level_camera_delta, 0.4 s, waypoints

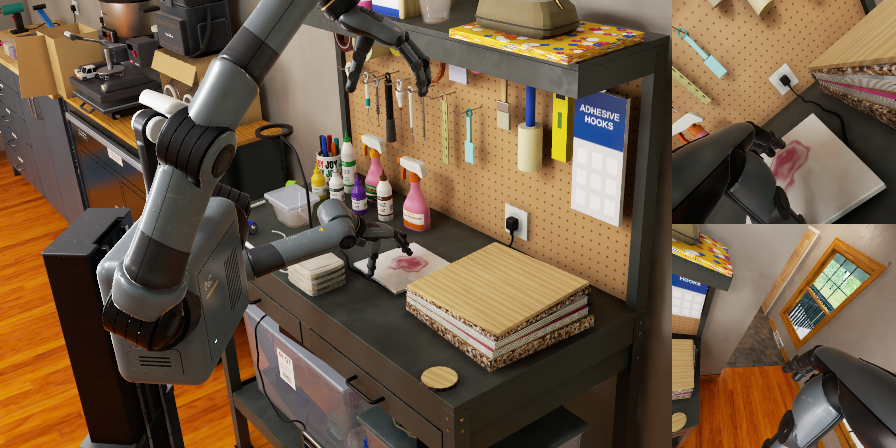R 48 412 1352, 0 100 0, 98 0 -19, 96, tips 17 -13 122, 29 106 123, 6 107 125, -18 107 121. L 48 1064 1954, 16 98 12, -82 20 -54, 96, tips 17 13 122, 29 -106 123, 6 -107 125, -18 -107 121. Camera 1115, -4 44 90, 100 8 0

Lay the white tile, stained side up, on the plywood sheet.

R499500500 L499519500500500500500t500500500m500500500
